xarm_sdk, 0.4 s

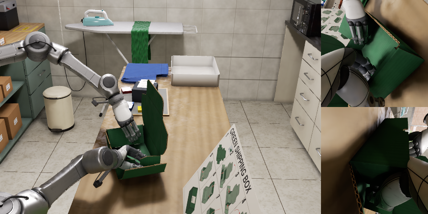R 815 -113 27, 83 0 -56, 0 100 -1, 0, tips 17 44 134, 23 57 136, 6 56 135, -11 56 131. L 806 99 40, 41 7 -91, -9 100 4, 41, tips 14 -22 134, 25 -81 135, 7 -77 135, -11 -75 131. Base. Camera 626 -1158 792, 21 87 -44, 97 -23 1
right.set_servo_cartesian([815.2, -112.9, 26.7, -179.3, 56.3, -179.2])
right.set_gripper_position(0)
right.move_thumb(17.5, 43.8, 133.5)
right.move_index(23.5, 57.1, 135.8)
right.move_middle(5.7, 56.4, 134.7)
right.move_ring(-10.9, 56.1, 130.7)
left.set_servo_cartesian([805.6, 99.5, 40.4, 177.7, 24.3, -175.8])
left.set_gripper_position(336)
left.move_thumb(13.9, -21.7, 133.8)
left.move_index(24.8, -80.9, 135.3)
left.move_middle(6.5, -77.0, 135.0)
left.move_ring(-11.2, -74.8, 131.4)
base.move(0.0, 0.0, 0.0)

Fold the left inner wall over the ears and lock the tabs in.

right.set_servo_cartesian([816.3, -114.1, 18.5, -180.1, 58.6, -179.7])
right.set_gripper_position(5)
right.move_thumb(21.5, 76.9, 116.5)
right.move_index(20.6, 35.7, 125.4)
right.move_middle(5.5, 47.0, 129.7)
right.move_ring(-11.6, 52.9, 129.2)
left.set_servo_cartesian([806.5, 107.6, 31.9, 177.8, 24.4, -175.7])
left.set_gripper_position(238)
left.move_thumb(14.3, -28.3, 132.8)
left.move_index(24.8, -74.1, 134.2)
left.move_middle(6.5, -73.0, 135.0)
left.move_ring(-11.2, -70.7, 131.4)
base.move(0.0, 0.1, 0.0)
